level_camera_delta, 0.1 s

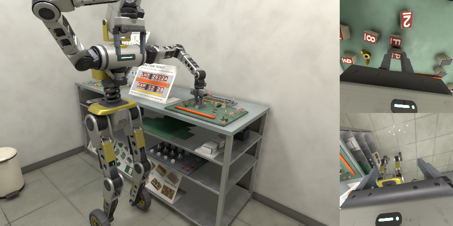R -152 59 879, 0 100 0, -66 0 -75, 110. L 203 443 1413, 0 100 0, 69 0 -72, 25. Base. Camera 1326, 1 34 94, 100 -2 0

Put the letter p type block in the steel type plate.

R500500500 L500495500500500500490 B500500500
